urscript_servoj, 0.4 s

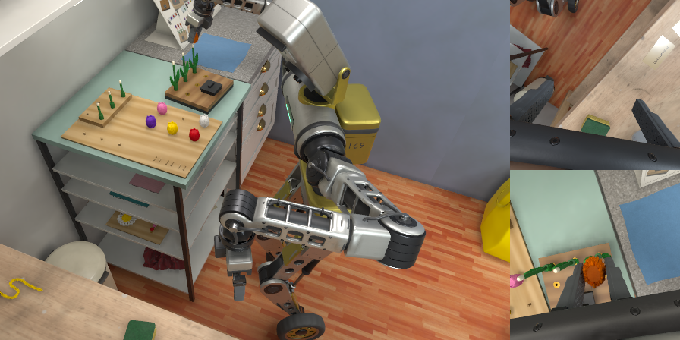R joints 81 97 -65 96 -98 89 32, 368 -579 191, 28 -18 -94, -55 -83 0, 28. L joints 28 115 -15 115 116 -94 17, 291 431 234, 0 0 -100, 0 100 0, 110. Torso joints 415. Base. Camera 342 888 1056, -11 -67 -74, -99 11 5
servoj([1.4107, 1.6961, -1.1392, 1.6834, -1.7048, 1.5504, 0.5585]) # right
rq_move(191) # right
servoj([0.4920, 2.0007, -0.2602, 2.0038, 2.0244, -1.6431, 0.2897]) # left
rq_move(0) # left
set_torso([0.415])
set_base([0.000, 0.000, 0.0000])

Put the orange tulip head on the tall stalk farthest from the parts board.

servoj([1.3728, 1.6991, -1.1802, 1.6765, -1.7100, 1.4701, 0.5624]) # right
rq_move(193) # right
servoj([0.4877, 2.0002, -0.2552, 2.0037, 2.0245, -1.6439, 0.2918]) # left
